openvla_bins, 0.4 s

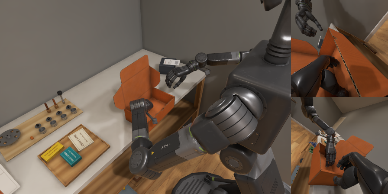R 157 -64 1144, -46 78 42, -78 -13 -61, 29, tips 15 25 125, 21 69 125, 4 69 125, -12 69 122, -27 71 109. L -11 96 1134, -28 51 82, -63 54 -56, 87, tips 11 3 125, 19 -99 125, 4 -98 126, -12 -99 121, -28 -99 105. Base. Camera 1639, -5 -76 -64

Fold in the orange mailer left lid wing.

118 132 122 150 122 116 105 128 125 128 128 131 128 128 131 128 128 131 128 128 131 128 120 83 81 120 132 125 231 128 129 128 128 126 128 128 128 128 128 130 128 128 130 129 128 128 128
